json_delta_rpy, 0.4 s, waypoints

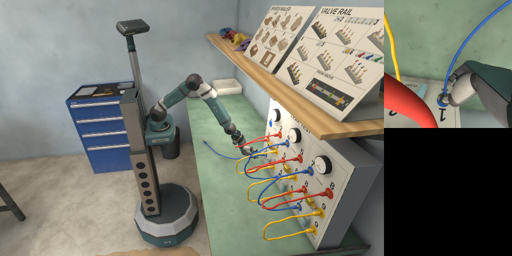R 650 -272 76, 82 -53 -21, -7 28 -96, 17, tips 15 25 124, 15 69 125, 7 44 74. Base. Camera 190 -1246 909, 6 85 -52, 99 -10 -6

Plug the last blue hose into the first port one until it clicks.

{"arm": {"position": {"x": -0.6, "y": 0.6, "z": 1.7}, "grip": 0.11, "thumb": {"thumb_x": 0.0, "thumb_y": 4.0, "thumb_z": 0.0}, "index": {"index_x": 0.0, "index_y": -5.0, "index_z": 0.0}, "middle": {"middle_x": 0.0, "middle_y": 0.1, "middle_z": 0.2}}}
